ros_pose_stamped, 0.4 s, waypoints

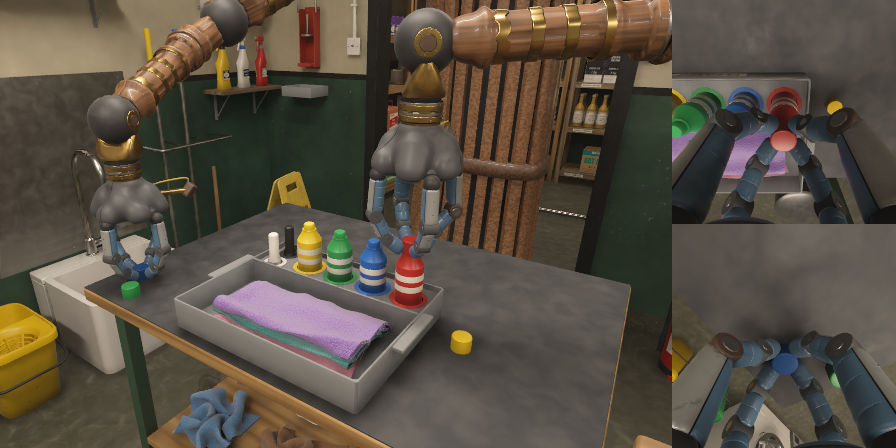R 783 -361 20, 0 0 -100, 97 23 0, 22, tips 0 -20 179, 21 0 178, 1 22 178, -21 0 178. L 635 135 144, 0 0 -100, -70 71 0, 22, tips 0 20 178, 21 -1 178, 1 -21 178, -21 0 178. Base. Camera 1231 398 428, -77 -52 -37, -56 83 0
right_pose: {position: {x: 0.7826, y: -0.3613, z: 0.0204}, orientation: {x: -0.622, y: -0.783, z: 0.000, w: 0.002}}
right_gripper: {position: 0.0223}
right_thumb: {thumb_x: 0.0000, thumb_y: -0.0195, thumb_z: 0.1786}
right_index: {index_x: 0.0213, index_y: 0.0003, index_z: 0.1784}
right_middle: {middle_x: 0.0011, middle_y: 0.0224, middle_z: 0.1783}
right_ring: {ring_x: -0.0207, ring_y: 0.0002, ring_z: 0.1777}
left_pose: {position: {x: 0.6349, y: 0.1345, z: 0.1438}, orientation: {x: 0.380, y: -0.925, z: 0.001, w: 0.001}}
left_gripper: {position: 0.0220}
left_thumb: {thumb_x: 0.0000, thumb_y: 0.0203, thumb_z: 0.1782}
left_index: {index_x: 0.0211, index_y: -0.0007, index_z: 0.1782}
left_middle: {middle_x: 0.0006, middle_y: -0.0213, middle_z: 0.1783}
left_ring: {ring_x: -0.0210, ring_y: -0.0001, ring_z: 0.1778}
base: {forward: 0.0000, left: 0.0000, turn_left: 0.000}

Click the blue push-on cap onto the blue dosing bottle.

right_pose: {position: {x: 0.7826, y: -0.3612, z: 0.0201}, orientation: {x: -0.622, y: -0.783, z: 0.000, w: 0.002}}
right_gripper: {position: 0.0073}
right_thumb: {thumb_x: 0.0000, thumb_y: 0.0027, thumb_z: 0.1654}
right_index: {index_x: -0.0109, index_y: -0.0040, index_z: 0.1573}
right_middle: {middle_x: 0.0015, middle_y: -0.0103, middle_z: 0.1566}
right_ring: {ring_x: 0.0090, ring_y: 0.0029, ring_z: 0.1579}
left_pose: {position: {x: 0.6345, y: 0.1342, z: 0.1367}, orientation: {x: 0.380, y: -0.925, z: 0.001, w: 0.001}}
left_gripper: {position: 0.0072}
left_thumb: {thumb_x: 0.0020, thumb_y: -0.0016, thumb_z: 0.1652}
left_index: {index_x: -0.0101, index_y: -0.0002, index_z: 0.1579}
left_middle: {middle_x: 0.0000, middle_y: 0.0108, middle_z: 0.1581}
left_ring: {ring_x: 0.0096, ring_y: -0.0002, ring_z: 0.1581}
base: {forward: 0.0001, left: 0.0000, turn_left: 0.000}
